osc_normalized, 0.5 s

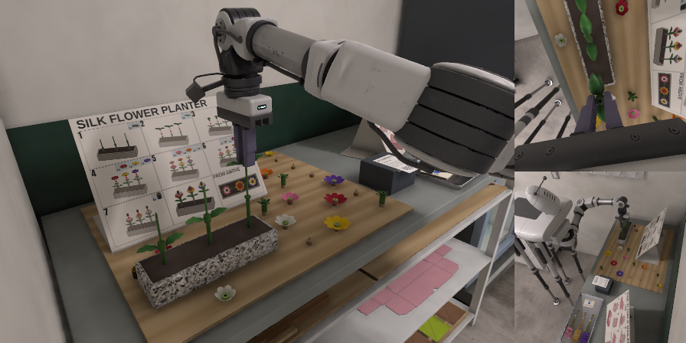R 569 352 215, 0 0 -100, 100 1 0, 14. Base. Camera 73 671 443, 75 -52 -40, -58 -81 -4

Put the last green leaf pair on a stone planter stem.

[-0.001, 0.000, -0.238, 0.000, 0.000, 0.000, 0.80, 0.000, 0.000, 0.000]
